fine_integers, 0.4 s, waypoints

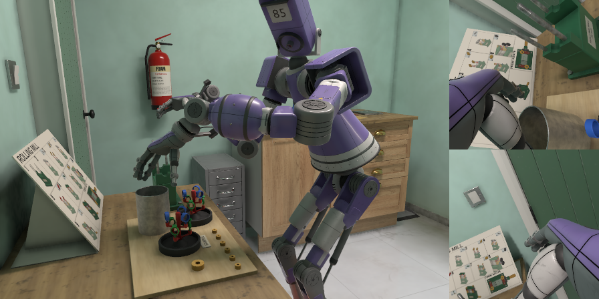R 527 -214 1079, 47 74 -49, 88 -45 16, 96, tips 15 -12 123, 21 106 124, 4 106 125, -13 107 122. L 637 219 948, 32 27 -91, -64 77 0, 96, tips 15 12 123, 21 -104 125, 4 -106 126, -13 -107 122. Base. Camera 707 1115 1224, -28 -94 -22, -96 29 -3
52733,-21441,107945,-19961,-13518,-12963,9600,1500,-1203,12307,2111,10567,12423,398,10636,12531,-1252,10671,12162,63706,21867,94755,-9318,25617,2057,9600,1471,1191,12307,2115,-10393,12483,416,-10629,12557,-1260,-10695,12156,0,0,0

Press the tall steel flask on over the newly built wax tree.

52755,-21427,107888,-19962,-13508,-12954,9600,1492,-1200,12307,2113,10562,12425,393,10631,12533,-1256,10666,12164,65206,23096,90263,-9311,25637,2060,9600,1481,1206,12324,2128,-10573,12462,420,-10652,12554,-1222,-10613,12173,0,-13,1
